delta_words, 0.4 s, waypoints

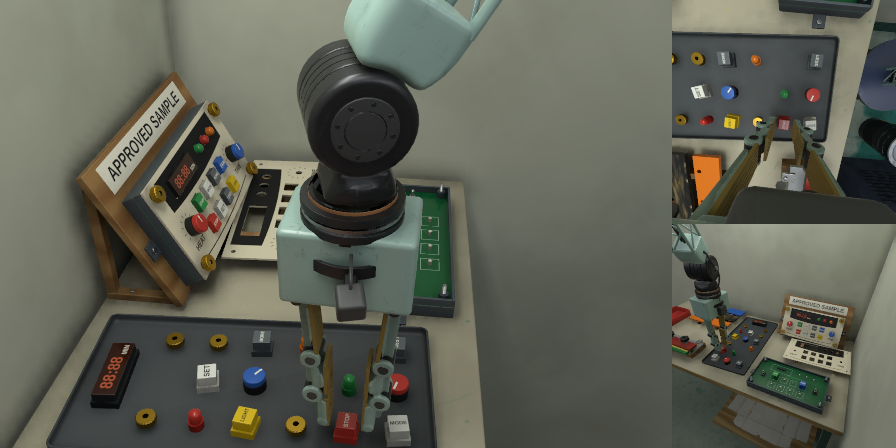R 15 548 480, 0 100 0, 99 0 -17, 34. Base. Camera 604, 0 56 83, 100 0 0

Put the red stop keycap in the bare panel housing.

R down 14 tipaway 0 close 1 B500500500
